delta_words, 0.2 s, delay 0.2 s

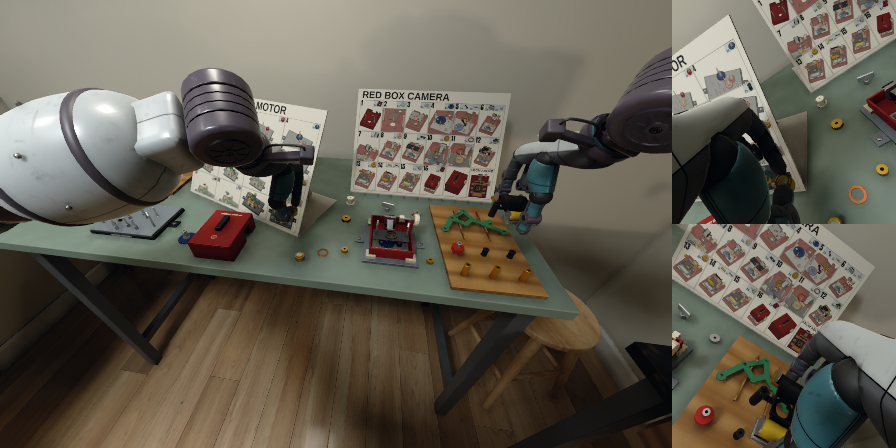R 349 284 403, 0 100 1, 15 -1 99, 56, tips 22 6 154, 22 110 155, 9 55 79. L -94 309 429, 1 100 4, -14 4 -99, 6, tips 24 -38 133, 27 -73 136, 9 -55 80. Base. Head 9 39. Camera 421, 0 63 78, 100 0 0

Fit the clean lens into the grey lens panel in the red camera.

R right 0 tipaway 0 close 15t500515500i501485500m500500501 L right 94 down 2 near 2 cw 1 close 6t500497499i501504498m500500500 B500500500 E500500
